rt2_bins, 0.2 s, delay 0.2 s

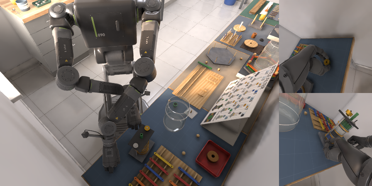R 437 106 10, 20 3 -98, 97 14 20, 0, tips 32 78 95, 29 110 122, 6 40 64, -10 37 59, -22 37 54. L 616 -45 18, 0 0 -100, -100 0 0, 19, tips 15 -31 124, 23 -64 125, 6 -64 125, -10 -41 60, -21 -40 55. Base. Camera 865 92 893, -61 4 -79, 9 100 -2

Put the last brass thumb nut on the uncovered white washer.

0 128 128 128 128 128 128 255 128 128 128 128 128 128 128 128 128 128 128 128 128 128 128 127 136 154 128 128 146 245 128 128 128 128 128 128 128 128 128 128 128 128 128 128 128 128 128 128
